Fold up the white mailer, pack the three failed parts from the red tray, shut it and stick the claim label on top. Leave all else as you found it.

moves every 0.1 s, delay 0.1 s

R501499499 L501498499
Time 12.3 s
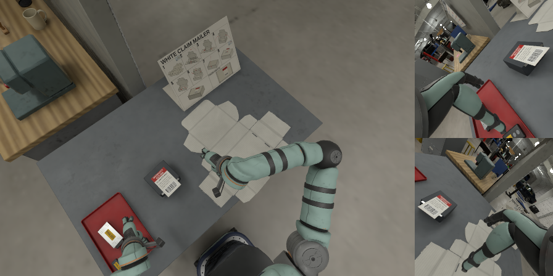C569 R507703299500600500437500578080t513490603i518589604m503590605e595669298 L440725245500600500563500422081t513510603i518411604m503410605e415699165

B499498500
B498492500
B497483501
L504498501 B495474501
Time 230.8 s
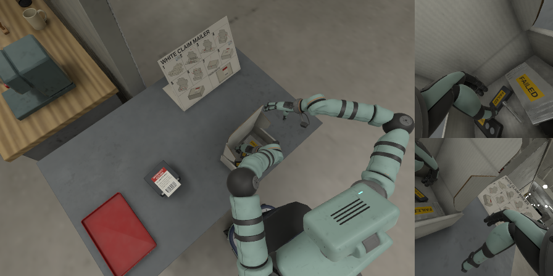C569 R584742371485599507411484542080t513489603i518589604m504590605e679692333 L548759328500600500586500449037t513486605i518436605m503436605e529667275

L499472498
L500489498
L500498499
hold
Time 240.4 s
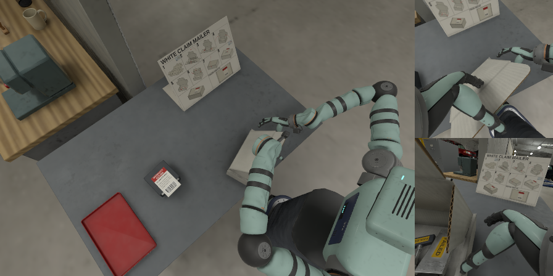C569 R576753352456579457433503574080t514487602i517589604m504590605e680697371 L567720314565575485557440443081t513511603i518411604m504411605e536670234

L502520498504502508500e498506500
Rt497506501 L501519498505502508500m499499500e498506501
Rt498505501 L501519498505502508500
R499500499 L500516499505501509500m499498500
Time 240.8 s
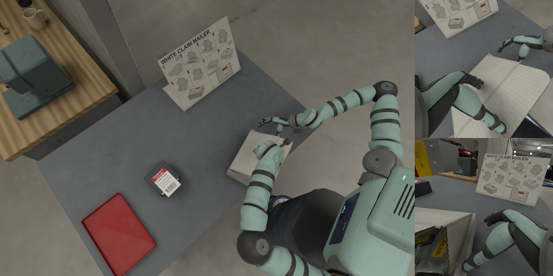C569 R576753352456579457433503574080t512489603i518590604m504590605e680697371 L567731314555582486561449439081t513511603i518411604m503413605e535672234

L500514499505501509500
R500499499 L501514499505501509500m500497500
R501494499 L501514498505501509500
R501488500501499500500t499505501 L502513498505501508500m501497500
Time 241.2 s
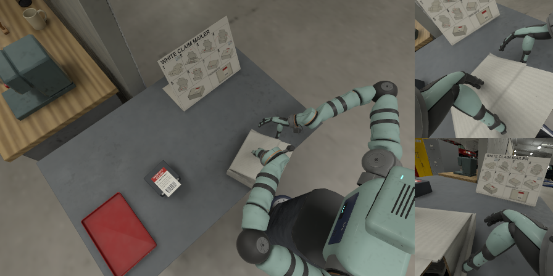C569 R576753352456579457433503574080t512489603i518590604m504590605e680697371 L567738314542590492566463434081t513511603i518411604m502412605e535673234

R499486502502493501500t501499500 L502512498506501508500
R496487504504486502500t502497499 L502512498506501509500
R494488505505484502500t502496499 L502513498506500510500
R491489506505484501500 L502513498506500510500
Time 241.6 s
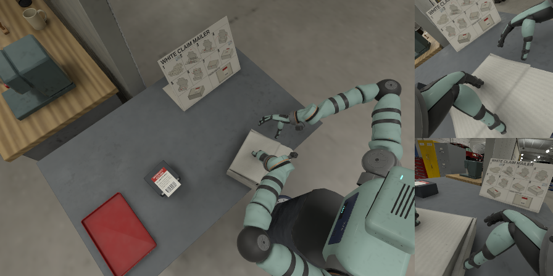C569 R576749353460580455425500566080t511492604i518590604m504590605e681693371 L567744314529596500569479430081t513511603i518411604m504410605e536673236

R489491506505483501500e487494503 L501508499503500507500e501504505
R488492506505483501500 Le501502503
R487492506505484501500 L500500499500500500500m500499500
R486494504506484501500
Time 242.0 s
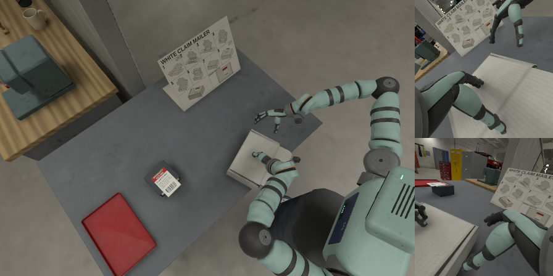C569 R571745356470583452411494545080t513489603i518590604m504590605e676691372 L567748314519598505570490429081t513511603i518411604m504410605e537673238

R485495504506483501500
R485496504506483500500
R484497503506484500500 Lm500501500
R483498503506484500500
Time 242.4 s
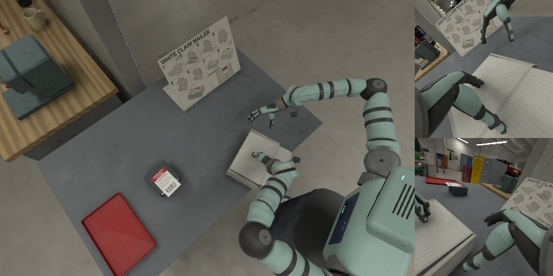C569 R565744359482586453403491520080t513489603i518590604m504590605e668696373 L567748314519598505570490429081t513511603i518411604m504409605e537673238

R483499502506484500500
R483500501507484501500
R482500500507485501500 Lm499501501
R482502499506485500500
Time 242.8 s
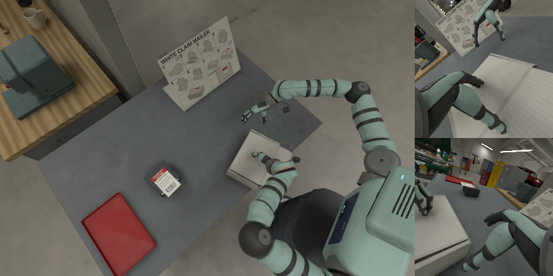C569 R557744361493591458401489494080t513489603i518590604m504590605e656702374 L567748314519598505570490429081t513511603i518411604m504410605e537673238

R483503497506484501500
R483505496507484501500
R483506494507484501500
R484507491506484502500
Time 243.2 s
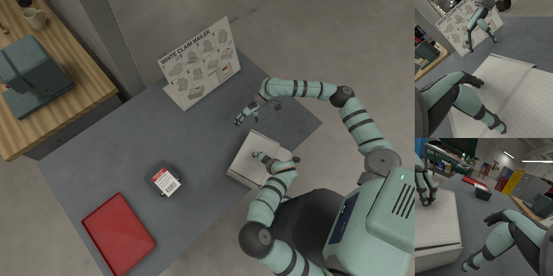C569 R550746360501594466405490469080t513489603i518590604m504590605e642706371 L567748314519598505570490429081t513511603i518411604m503410605e537673238

R486509489505484502500 Lm500501500
R487511486505484502500
R489513482505484503500
R492513480504485503500
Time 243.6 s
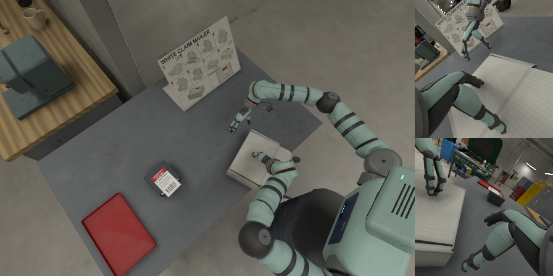C569 R543751356506596474417491445080t513489603i518590604m504590605e629710366 L567748314519598505570490429081t513511603i518411604m503410605e537673238

R496508487502491502500
Lm499502500
R501498498501500500500
hold
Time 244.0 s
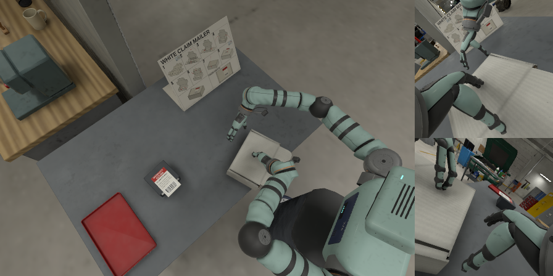C569 R541756351507597478426490433080t513489603i518590604m504590605e625713363 L567748314519598505570490429081t513511603i518411604m504410605e537673238

hold
hold
hold
hold
hold
hold
hold
Lm500501501
hold
hold
hold
hold
hold
hold
hold
hold
hold
hold
hold
hold
Lm500501500
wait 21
Lm500501500
hold
hold
hold
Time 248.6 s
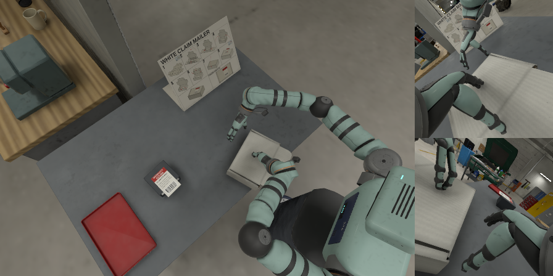C569 R541755351507597479426491434080t513489603i518590604m504590605e625713363 L567748314519598505570490429081t513511603i518411604m504410606e537673238

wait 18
Lm501501501
hold
hold
hold
hold
Lm500501500
hold
hold
hold
Lm500501500
hold
hold
R491500492500499499500 L512498487500496500500
R484502486500498499500e476498486 L522499477501492500500
R489500488500498500500 L517503482504494504500
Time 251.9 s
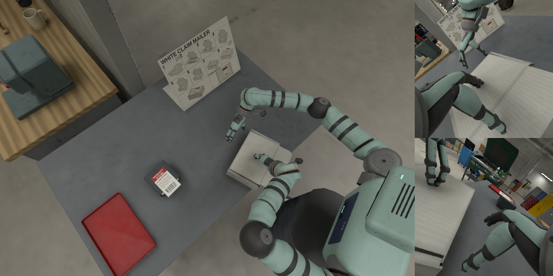C569 R538756349508597478427491433080t513489603i518590604m504590605e622713362 L571748311519598506573490432081t513511603i518411604m504410605e538672238

R497498495 L509506493507497508500
L505508498508498510500
L504507499508499510500m499502500
L503505499508499509500
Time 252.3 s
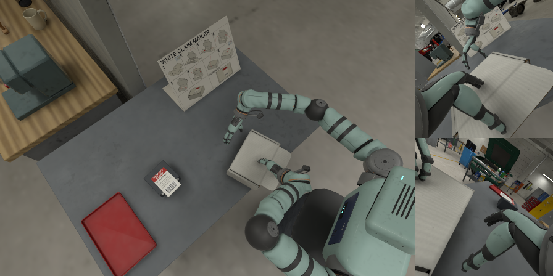C569 R536756348508597479427491432080t513489603i518590604m504590605e619712360 L574751308506598518577507436081t513511603i518411604m504411605e541670243

L501504498507499509500m500499500
L501504498507499509500
L501505498507499509500e502516510
L499505499507500509500t501498501e488537502
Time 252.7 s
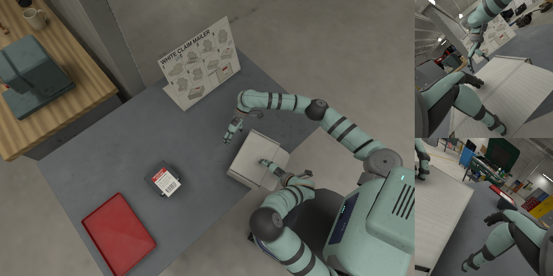C569 R536756348508597479427491432080t513489603i518590604m504590605e619712360 L574753308493596528575524439081t512512603i518411604m503411605e545672248

L497506500507500509500e480551496
L495506500508500509500t501496501e484552494
L495505500507500508500e488545493
L491503501505501506500e488532488
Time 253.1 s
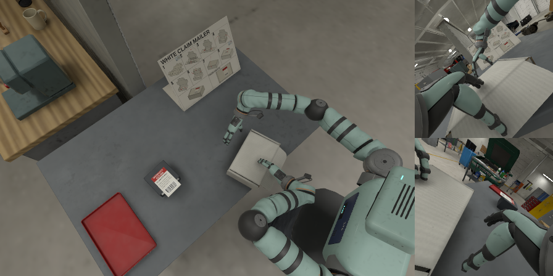C569 R536756348508597479427491432080t513489603i518590604m504590605e619712360 L573754309482591538571538441081t514513602i518411604m503410605e539689247

L486502502502502503500t499495502e486521483
L482501503501503501500t498494502e486514480
L481501504501503501500e487512479
L481500504501502501500t498496501e489512480
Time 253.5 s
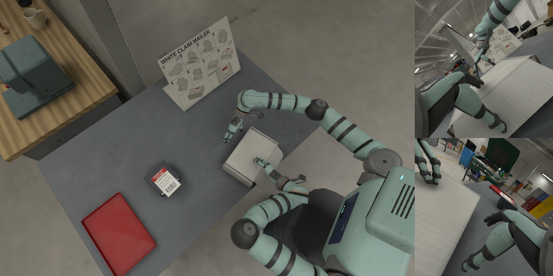C569 R536756348508597479427491432080t513489603i518590604m504590605e619712360 L567755310481589541568542440081t514510604i518411604m503410605e534699241

L483500503501502501500e490511482
L486501502500502501500t498499500e492506486
L488501502500502501500
L493500501t497501500
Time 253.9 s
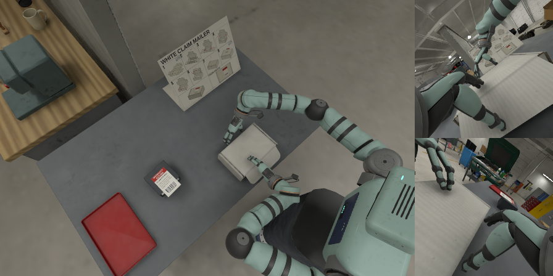C569 R536756348508597479427491432080t513489603i518589604m504590605e619712360 L560755312482589541566542438081t514508604i518411604m503410605e530702234

L497500500
Lt496500500
hold
Ri501499500
Lt496499500
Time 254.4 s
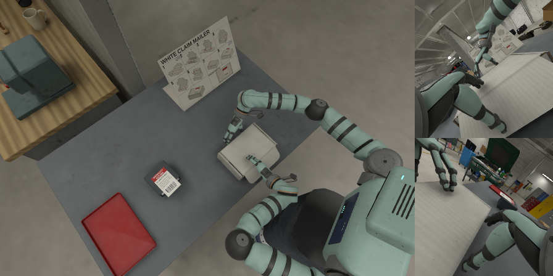C569 R536756348508597479427491432080t513489603i517589604m504590605e619712360 L559755312482589542566543438081t514510603i518411604m503410605e530702233

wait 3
Ri501498500 Lt495500500
Ri501497501
Ri501495502
Ri501494502
Ri501493502
Ri501494501
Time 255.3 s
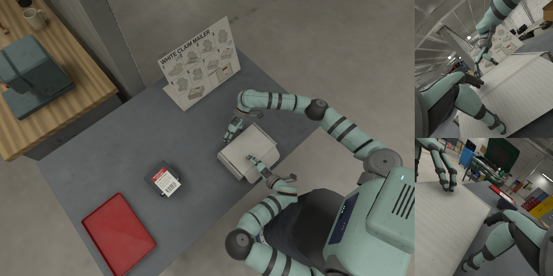C569 R536756348508597479427491432080t513489603i518585605m504590605e619712360 L559755312482589542566543438081t513511603i518411604m503410605e530702233

Ri501495501
R501499498500502500500i501495501 L500501499502501502500
R503499498500506500500 L503504500507502507500t496498500e501520499
R504498497500507500500i500496501 L505506500510503511500e501535495
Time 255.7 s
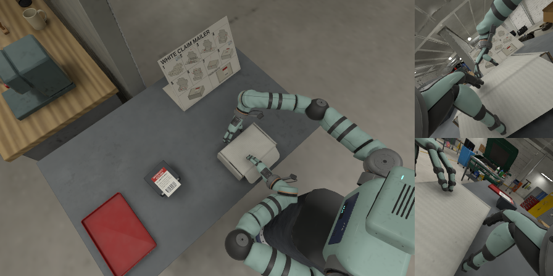C569 R536756348507597478425491434080t513489603i518580606m504590605e619712360 L560755313480587545564546438081t512511603i518411604m503410605e530702233

R503498498500504500500 L505506497510503511500e502538492
L504505495510502510500t499501500e503531492
Ri500497501 L503506495510501510500t500502500e503525493
Ri500498500 L502506496510502510500t501503499e504524493
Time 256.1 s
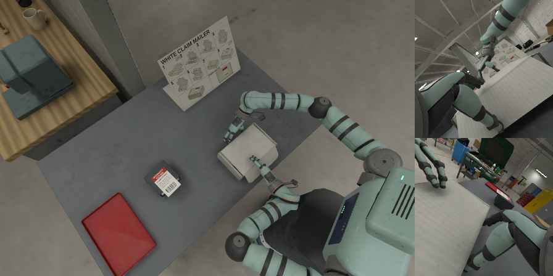C569 R537756347506597478422491438080t512489603i517578607m504590605e622712362 L562756312470576557554563444081t510508604i518411604m503410605e530716230

Ri500499500 L501508499510503510500e504521494
Rt501500500i501500500 L498508502509502509500t501503499
Rt502500500 L496503503507501506500t502504499
Rt501500500i501506499 L495495505
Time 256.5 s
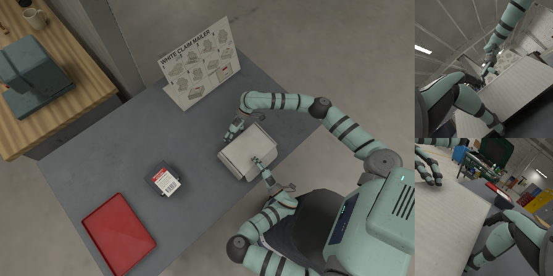C569 R537756347506597478422491438080t512489603i517577607m504590605e622712362 L562758312463564568543576452081t511513602i518411604m503410605e532725228

Ri501509498 L494487506500500501500t502498501
Ri501510497 L493482508497500499500t502495502
Rt503500500 L492479509495500497500t501491503e495476504
L491478510494500495500t501489504e495472504
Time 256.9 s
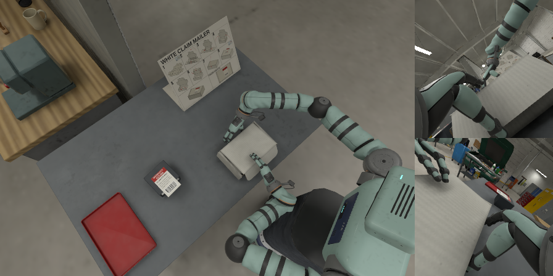C569 R537756348506597478422491438080t510490603i517584605m504590605e623712362 L560753315464565567544575450081t513518600i518411604m503410605e531721228

Rt505499500i502501500 L491477510494499494500t501489504e495472503
Rt505500500i502498501 L492478510495499495500t501490503
Rt506500500i501497501 L494482508497500498500t501490503
Rt506501500i501497501 L497485504498500499500
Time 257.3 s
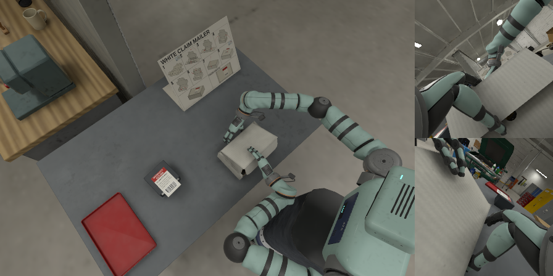C569 R537757348506597478422491438080t511490603i518585605m504590605e623712362 L557744319470573561550567445081t513511603i518411604m503410605e529710230

Rt505502500i501497501 L505485497495500496500t501493502
Rt505503500 L513481492491500492500e499482502
L518475490489499490500t501497501e501476505
Ri500501500 L516473493488499490500t501499500
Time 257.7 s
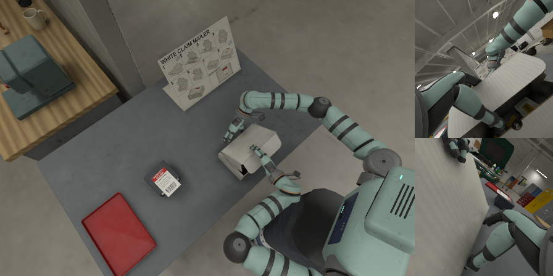C569 R537756347506597478422491438080t514492603i518582606m504590605e623712362 L560737318476581554555557439081t513505605i518411604m503410605e529704231

Rt502501500i499506499 L508474501487500490500t500501500
Ri499507498 L501479505489501491500t499506499
L499487503t499506498
Rt499500500 L500495499499500499500
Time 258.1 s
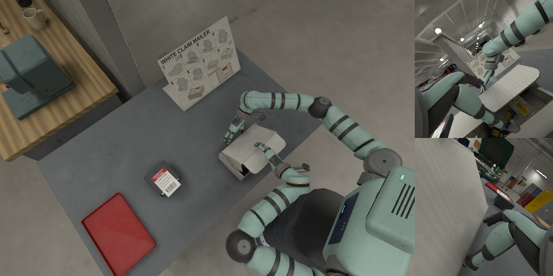C569 R537756347506597478422491438080t516493603i518587605m504590605e623712362 L564728318488591540561538431081t513507604i518411604m503410605e530693232

Rt498499501i500503499
Rt497497501
Rt498497501 Lt500501500
hold
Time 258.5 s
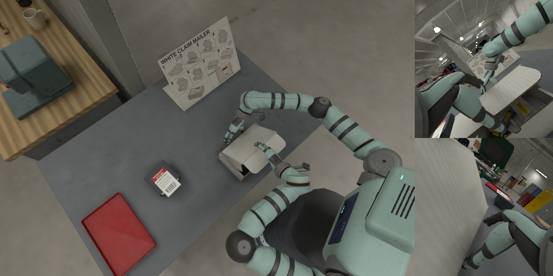C569 R537756347506597478422491438080t514491603i518588605m504590605e623712362 L564728318488591539562538431081t513510603i518411604m503410605e530692232

Rt499499500
L503498498496500496500
L506497497490499491500
L505498498488499490500
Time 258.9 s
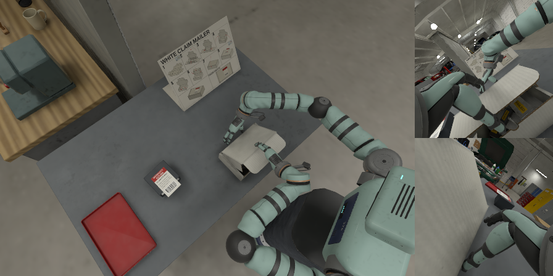C569 R537756347506597478422491438080t513490603i518588604m504590605e623712362 L564728318493593535563531429081t513511603i518411604m503410605e530691232

L502501500488500490500
L499502500489500490500
L499502500490500490500
L500506499491500491500
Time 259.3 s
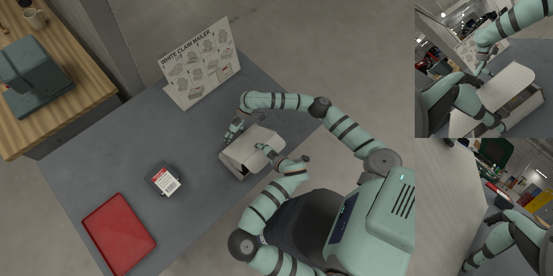C569 R537756347506597478422491438080t513489603i518588604m504590605e623712362 L565729317508598517567508426081t513511603i518411604m503410605e531688234

L501510498492500493500
L501517498
L500523499502500502500
L500526499508500507500
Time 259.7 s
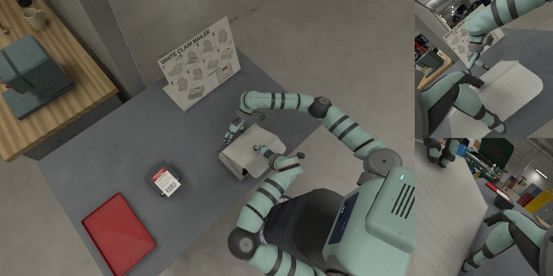C569 R537756347506597478422491438080t513489603i518588604m504590605e623712362 L566736317515598509567496426081t513511603i518411604m503410605e531690235

L501527498512500510500
L502522497511500510500
L503516497509500508500
L503513497508500507500m500501500
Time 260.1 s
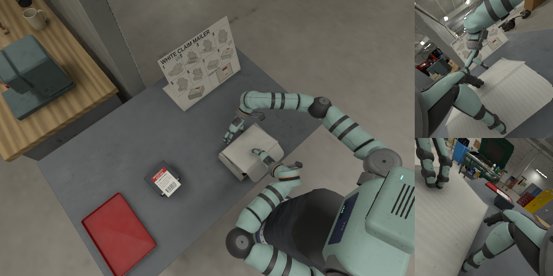C569 R537756347506597478422491438080t513489603i518588604m504590605e623712362 L565747317501597524566517427081t513511603i518411604m504410605e530700234

L502512497508500507500
L501513498509500507500
L501515498510500508500
L502512498510500509500e503518500
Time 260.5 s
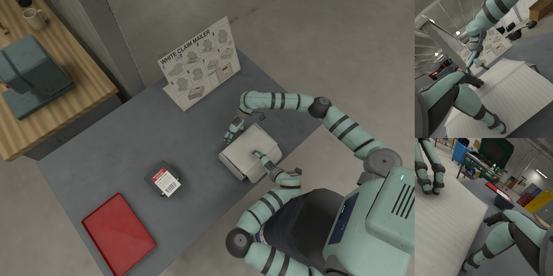C569 R537756347506597478422491438080t513489603i518588604m504590605e623712362 L566753317491593537563534430081t513511603i518411604m504410605e531709234

L502506498509500508500m500501501
L502503497508500507500
L502503497508500508500
L502503496509500508500m500499500
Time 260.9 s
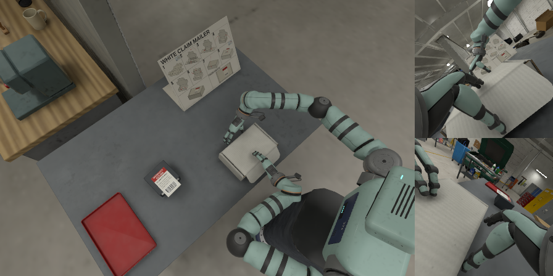C569 R537756347506597478422491438080t513489603i518588604m504590605e623712362 L566756317480585549558550436081t513511603i518411604m504411606e532716233

L503502495509500508500
L505503494509500508500e504512500
L505503494509500508500e504511501
L503503497510500509500e505512500
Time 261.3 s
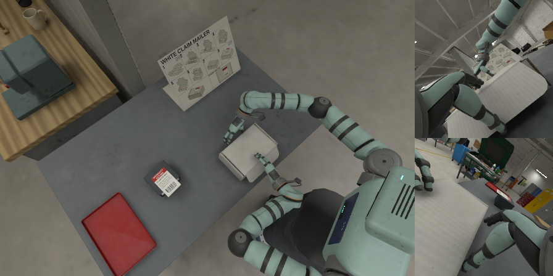C569 R537756347506597478422491438080t513489603i518588604m504590605e623712362 L567757315470575559551565444081t513511603i518411604m504410606e534722233

L500505500510500509500
L498502501508500507500m500501500e504513497
L498496502505500505500t500499500
L496490504502500502500
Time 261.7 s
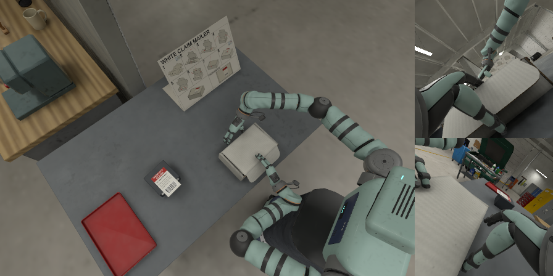C569 R537756347506597478422491438080t513489603i518588604m504590605e622712362 L567758316462563568542577453081t513511603i518411604m504410605e536728232

L494485506499500498500
L493481507496500496500
L492478508494500495500
Rt501500500 L492478508494500494500
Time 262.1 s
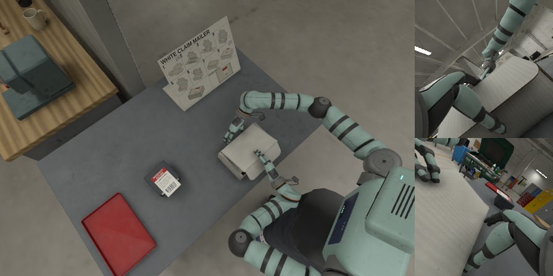C569 R537756347506597478422491438080t512489603i518588604m504590605e623712362 L564752319464566566545574450081t513511603i518411604m504410605e534725232

L492478508494500494500
Rt502500500 L492480508496500496500t500498501e496478503
L494485507498500499500
L494492506496500497500t500496501
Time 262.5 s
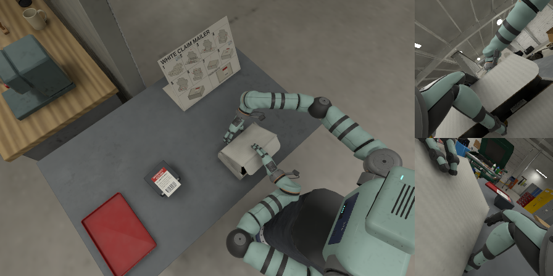C569 R537756347506597478422491438080t511489603i517588604m504590605e622712362 L561743322469573561550567445081t513513602i518411604m504410605e532716233

Rt503500500 L494499505492500493500
Ri502501499 L494502506490500491500t500495501i500501500
Rt504500500 L494504506489500490500e499484503
L494504506488500490500t499495501
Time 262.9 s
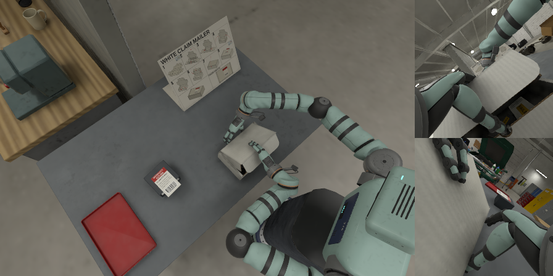C569 R537756347506597478422491438080t511489603i517588604m504590605e622712362 L559743325478583552556554438081t513511603i518410604m504410605e531710234

Rt505500500 L493504506488500490500i500502501
Rt505501500i502503499 L493504507488500489500t499495501m500504501
Ri503503499 L493503507488499489500i500505502m499506501
Rt506501500 L495502505487499488500i499507503m499508502
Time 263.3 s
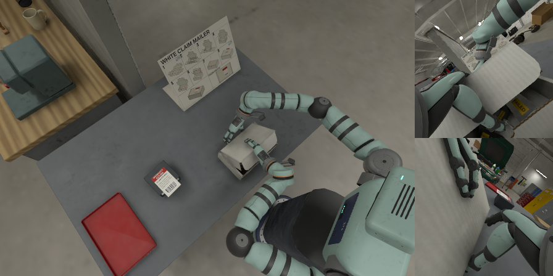C569 R537756348506597478422491438080t511490603i517588604m504590605e622712362 L557744327490592538563535430081t513509603i518406602m504404604e531704235

Rt507501500 L496501503485500487500t500497500i499509503m499510502
Rt507502500i504502499 L497501501488500490500i499509503m499510502e502488504
Lm499511502
Rt505503501 L500504498497500497500i499508503m499511503
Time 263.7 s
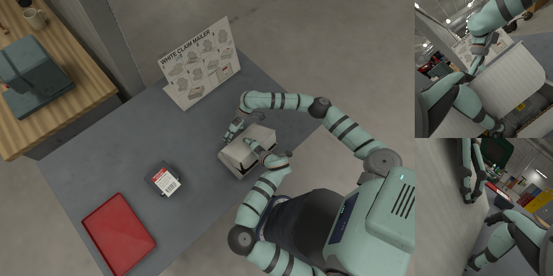C569 R537756348506597478422491438080t513491602i519589604m504590605e622712362 L556743328502597524566517427081t513509603i518410604m504407604e531698237

Rt505503501
Rt507503501i501503499 Lm499510503
L500504499
Rt508502500 Lm499511503
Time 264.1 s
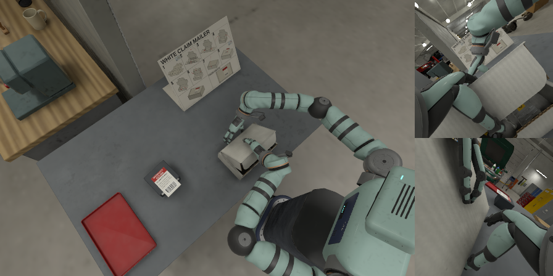C569 R537756348506597478422491438080t514492603i519589604m504590605e622712362 L556743328502597524566517427081t513510602i518411604m504409605e531698236

Rt506501500i500502499
Rt504501499i500501499 Lt501496501
hold
Ri500501499 Lm499511502
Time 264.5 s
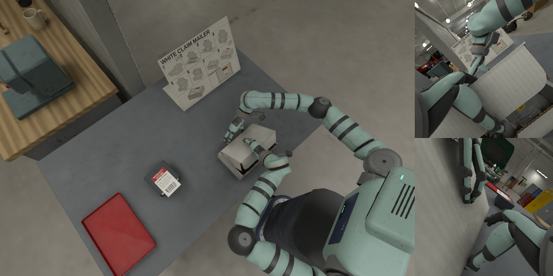C569 R537756348506597478422491438080t514492602i518589604m504590605e622712362 L556743328502597524566517427081t513510602i518412605m503410605e531698237

Rt503502500 Li500501500
Li500496499m500504501
Ri500502499 Li500494498m500503500
Lm500503500
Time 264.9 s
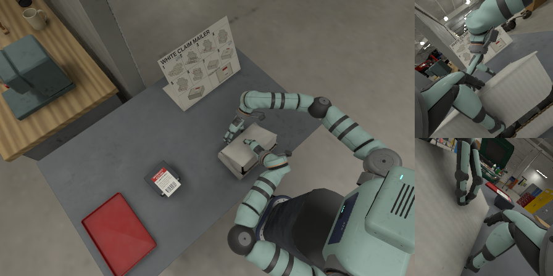C569 R537756348506597478422491438080t514493602i518588605m504590605e622712362 L556744328503597522566515427081t513510603i517415606m503415607e532698237

Ri500502499 Lm500502500
Ri500503499 Lm500501500
Lm500501500
Lm500500499
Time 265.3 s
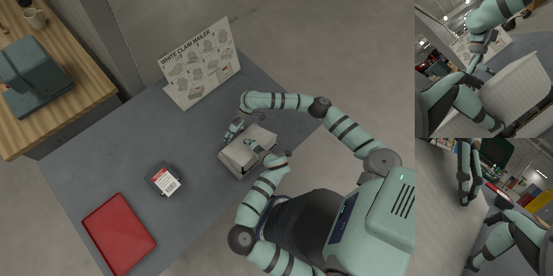C569 R537756348506597478422491438080t514493602i518588605m504590605e622712362 L556744328504597522566514427081t513509603i517412605m503414606e532698237

Ri500501500
Lm500499500
hold
Lm500498501
Lt499497500
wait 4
Lm500500499
hold
hold
hold
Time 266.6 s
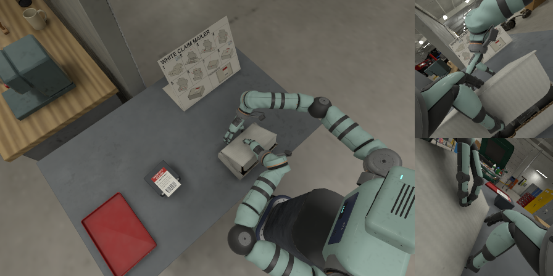C569 R537756348506597478422491438080t514493602i518589604m504590605e622712362 L556744328504598522566513426081t513508603i517412605m503410605e532698237

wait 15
Lt500498501
hold
hold
hold
Lt500496500
hold
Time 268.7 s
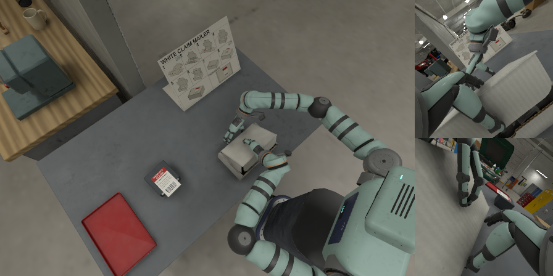C569 R537756348506597478422491438080t514493602i518589604m504590605e622712362 L556744328504598522566514427081t513510603i517412605m503410605e532698237

Lt500496501
hold
hold
hold
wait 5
